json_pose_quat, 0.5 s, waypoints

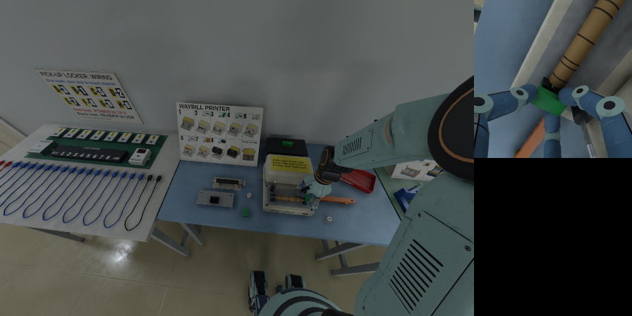R 362 -48 80, 0 0 -100, 100 -1 0, 23, tips 0 -27 146, 14 7 146, -14 7 146. Base. Camera 50 217 692, 63 6 -78, 9 -100 0
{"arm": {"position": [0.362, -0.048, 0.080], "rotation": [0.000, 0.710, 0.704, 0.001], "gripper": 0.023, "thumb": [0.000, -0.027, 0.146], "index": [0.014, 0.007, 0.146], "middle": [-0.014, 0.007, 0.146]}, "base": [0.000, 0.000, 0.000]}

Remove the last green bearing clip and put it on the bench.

{"arm": {"position": [0.361, -0.048, 0.091], "gripper": 0.008, "thumb": [0.000, -0.009, 0.139], "index": [-0.011, -0.006, 0.130], "middle": [0.008, -0.005, 0.132]}, "base": [-0.001, 0.000, 0.000]}
